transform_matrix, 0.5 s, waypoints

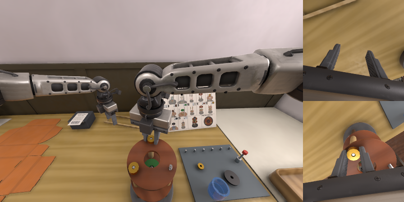R 340 67 255, 1 0 -100, -14 -99 0, 26. L 480 320 161, 0 0 -100, -50 -87 0, 58. Base. Camera 127 19 549, 82 18 -54, 21 -98 0
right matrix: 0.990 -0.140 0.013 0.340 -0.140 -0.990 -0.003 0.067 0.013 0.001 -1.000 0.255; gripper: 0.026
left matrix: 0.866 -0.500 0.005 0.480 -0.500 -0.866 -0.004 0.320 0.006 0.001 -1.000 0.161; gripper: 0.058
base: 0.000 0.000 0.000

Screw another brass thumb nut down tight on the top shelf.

right matrix: 0.348 -0.937 0.006 0.339 -0.937 -0.348 0.001 0.067 0.001 -0.006 -1.000 0.255; gripper: 0.017
left matrix: 0.866 -0.500 0.004 0.480 -0.500 -0.866 -0.003 0.320 0.006 0.001 -1.000 0.161
